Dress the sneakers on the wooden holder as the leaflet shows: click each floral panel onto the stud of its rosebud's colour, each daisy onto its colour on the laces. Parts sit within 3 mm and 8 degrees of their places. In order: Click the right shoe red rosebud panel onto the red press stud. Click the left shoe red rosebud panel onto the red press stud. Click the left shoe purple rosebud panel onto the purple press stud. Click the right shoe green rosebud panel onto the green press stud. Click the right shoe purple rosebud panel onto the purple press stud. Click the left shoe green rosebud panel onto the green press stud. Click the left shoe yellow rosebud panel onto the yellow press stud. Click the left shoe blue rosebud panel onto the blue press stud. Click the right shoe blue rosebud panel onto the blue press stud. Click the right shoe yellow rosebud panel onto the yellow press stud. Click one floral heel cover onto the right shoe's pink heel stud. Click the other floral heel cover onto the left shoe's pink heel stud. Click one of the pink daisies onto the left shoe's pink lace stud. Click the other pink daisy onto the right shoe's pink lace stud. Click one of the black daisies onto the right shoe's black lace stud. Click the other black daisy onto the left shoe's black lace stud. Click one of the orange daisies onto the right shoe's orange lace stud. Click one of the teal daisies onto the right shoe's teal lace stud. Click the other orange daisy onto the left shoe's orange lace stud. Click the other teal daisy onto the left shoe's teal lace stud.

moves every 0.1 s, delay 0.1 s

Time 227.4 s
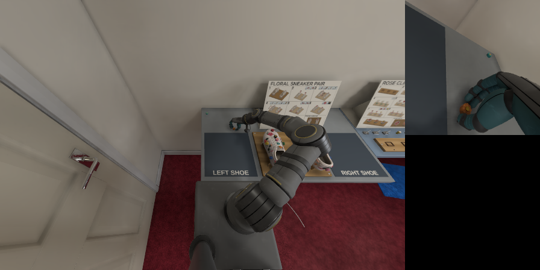C556 R554681386500600500425500566018t513524604i520555605m505554605e586591306 E500556

Rt500504500i500496500
Rt500504500i500496500m500495500
Rt500501500i500496500m500497500
Ri500501500m500499500
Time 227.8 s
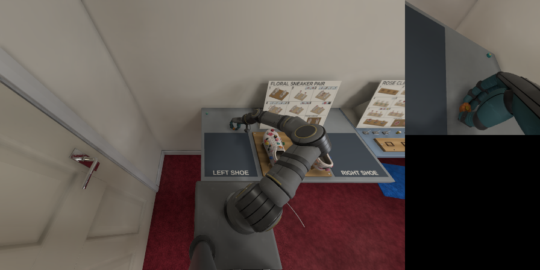C556 R554681386500600500425500566012t513525605i520551605m505550606e586591306 E500556

Rt500506498i500499499m500499498
Rt501511497i499498499m500497498
R501498500t501512497i499496499m500496498
R502488498t501510497
R505477495t500508497i499495498m500495498
